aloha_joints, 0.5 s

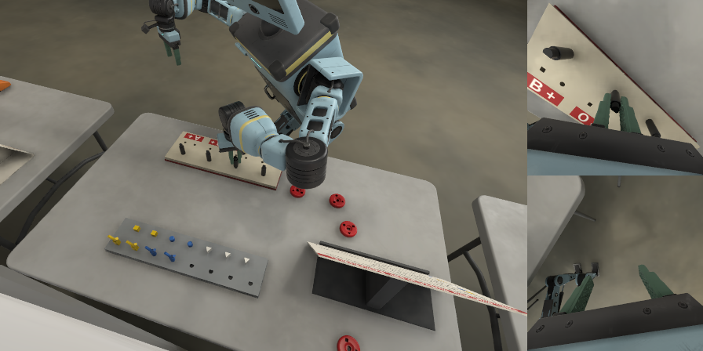R joints 134 80 -86 123 -81 101 -146, 400 -391 181, 0 0 -100, 16 -99 0, 80. L joints 130 49 -106 135 -94 80 -20, 370 188 65, 0 0 -100, 96 -26 0, 16. Torso joints 316. Base. Camera 620 775 788, -33 -52 -79, -88 48 6
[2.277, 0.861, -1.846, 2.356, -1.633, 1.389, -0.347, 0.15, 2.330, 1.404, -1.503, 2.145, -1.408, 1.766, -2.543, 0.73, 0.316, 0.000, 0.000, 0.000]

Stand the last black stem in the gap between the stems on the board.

[2.262, 0.855, -1.882, 2.353, -1.673, 1.362, -0.340, 0.00, 2.326, 1.404, -1.506, 2.145, -1.411, 1.762, -2.544, 0.73, 0.318, 0.000, 0.000, 0.000]
